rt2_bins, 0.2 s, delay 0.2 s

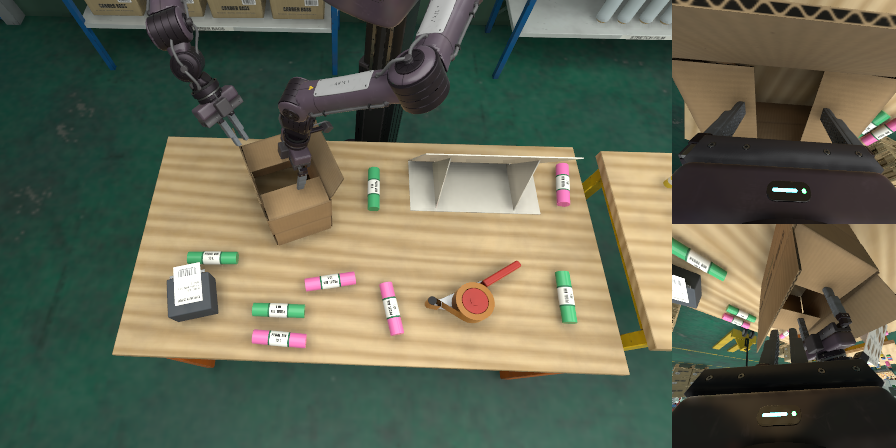R 505 -106 321, 10 56 -82, -99 16 0, 14. L 448 6 195, 14 -10 -98, 58 82 0, 110. Base. Camera 884 440 1153, -34 -23 -91, -54 84 -1

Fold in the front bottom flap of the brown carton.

0 147 141 115 129 128 144 223 128 128 128 128 128 128 0 128 128 128
